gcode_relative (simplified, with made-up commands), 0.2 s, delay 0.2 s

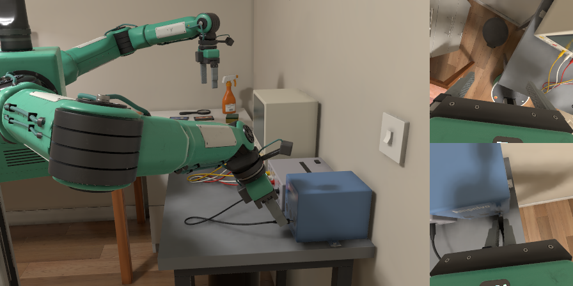R 569 -423 52, 48 -14 -86, -28 -96 0, 10. L 639 253 252, 0 0 -100, 0 -100 0, 110. Base. Camera 190 -1093 470, 31 90 -30, 94 -33 -2

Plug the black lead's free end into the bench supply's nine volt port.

T1 G91 G1 X7.9 Y-2.1 Z1.7 A0.0 B0.0 C0.0 S0.3
T2 G91 G1 X-0.3 Y-0.1 Z0.2
